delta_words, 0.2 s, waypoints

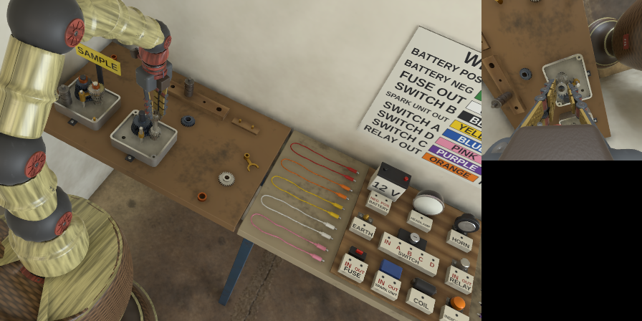R -97 1007 867, 1 100 0, -67 1 -74, 25. Base. Camera 1169, 13 81 57, 99 -16 0

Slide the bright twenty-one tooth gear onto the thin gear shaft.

R down 6 away 2 tipaway 0 close 24 B500500500
